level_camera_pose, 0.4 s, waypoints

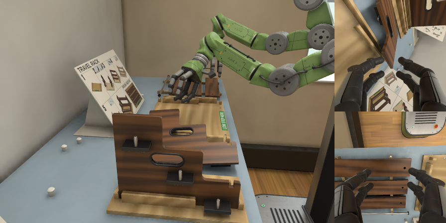R 262 325 1354, 0 100 0, -13 0 -99, 82, tips 18 -49 147, 18 49 147, -18 49 147, -18 -49 147. L 38 299 881, -54 66 -53, -43 -75 -49, 30, tips 18 25 147, 18 -21 146, -18 -21 146, -18 22 146. Base. Camera 458, 0 38 93, 100 0 0
R565581589500600500487500401082t500500500i500500500m500500500r500500500 L510575470446566447457425451030t500500500i500500500m500500500r500500500 B500500500

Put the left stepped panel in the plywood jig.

R565581589501600499487500401081t500501501r500499500 L511579473451544425482411459027t500497500i500500501m500499501r500500501
